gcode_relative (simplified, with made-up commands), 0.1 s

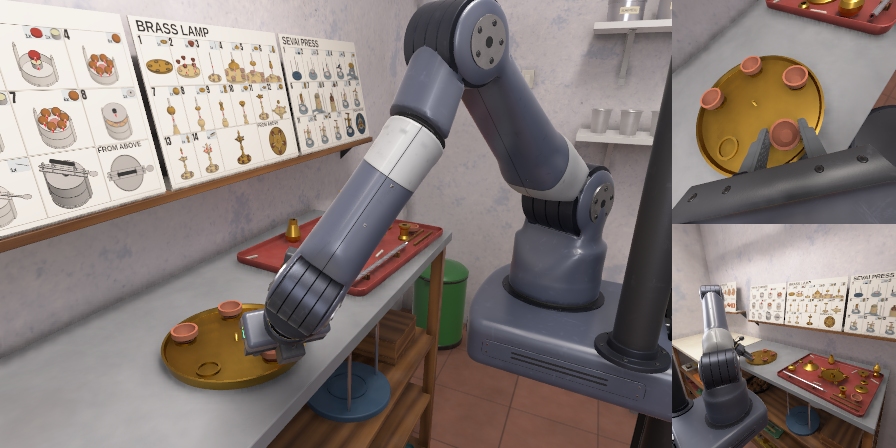R 399 358 35, 58 -41 -70, -59 -81 -1, 41. Base. Camera 1 829 427, 49 -81 -31, -85 -52 0

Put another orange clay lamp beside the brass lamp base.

G91 G1 X0.7 Y-0.5 Z1.9 A-0.2 B-0.2 C0.1 S36.7
